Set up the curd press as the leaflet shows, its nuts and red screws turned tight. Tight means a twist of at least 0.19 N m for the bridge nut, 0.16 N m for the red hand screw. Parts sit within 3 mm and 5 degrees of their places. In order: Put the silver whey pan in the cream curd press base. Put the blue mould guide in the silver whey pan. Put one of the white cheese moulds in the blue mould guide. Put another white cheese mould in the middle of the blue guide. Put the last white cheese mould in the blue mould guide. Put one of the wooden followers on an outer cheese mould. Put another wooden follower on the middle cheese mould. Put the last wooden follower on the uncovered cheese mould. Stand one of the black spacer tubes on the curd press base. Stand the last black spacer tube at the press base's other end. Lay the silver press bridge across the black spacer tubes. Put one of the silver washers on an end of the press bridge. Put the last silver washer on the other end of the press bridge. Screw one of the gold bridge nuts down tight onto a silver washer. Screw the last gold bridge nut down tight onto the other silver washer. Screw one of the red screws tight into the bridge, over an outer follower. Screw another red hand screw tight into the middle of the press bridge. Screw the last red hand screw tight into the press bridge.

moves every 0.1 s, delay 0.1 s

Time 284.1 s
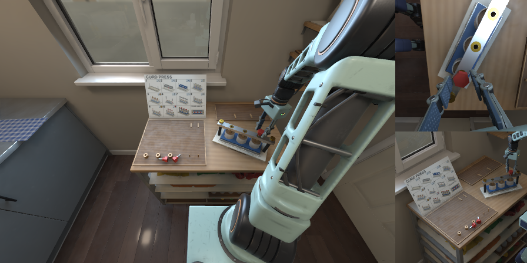C549 R582627363499600500472500596043e551510296

R500500500500500500500
R500500500500500500477
hold
hold
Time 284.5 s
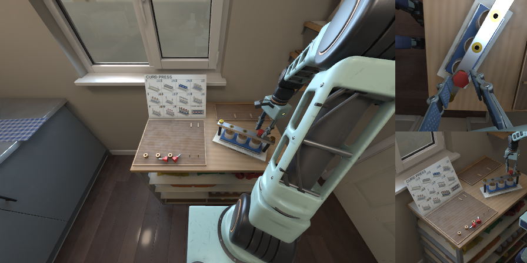C549 R582627363499600500470499596042e551510296

hold
hold
hold
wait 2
R501500500500523500500
